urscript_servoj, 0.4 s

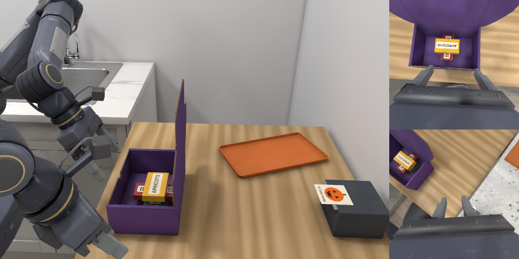R joints 84 61 118 105 108 -86 -3, 442 -358 193, 44 22 -87, 49 -87 3, 36. L joints -6 47 58 111 97 -72 88, 413 -59 142, 50 -7 -86, -22 -97 -4, 101. Torso joints 530. Base. Camera 504 -752 596, 14 86 -48, 99 -16 0
servoj([1.4698, 1.0637, 2.0515, 1.8375, 1.8841, -1.4959, -0.0517]) # right
rq_move(171) # right
servoj([-0.1054, 0.8165, 1.0206, 1.9455, 1.6965, -1.2489, 1.5313]) # left
rq_move(20) # left
set_torso([0.530])
set_base([0.000, 0.000, 0.0000])

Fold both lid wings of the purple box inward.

servoj([1.2881, 0.9952, 1.9795, 1.7641, 1.9359, -1.5631, -0.1276]) # right
servoj([0.1610, 0.7724, 1.1665, 1.8753, 1.8206, -1.1876, 0.9327]) # left
rq_move(34) # left
set_base([0.000, 0.000, 0.0002])
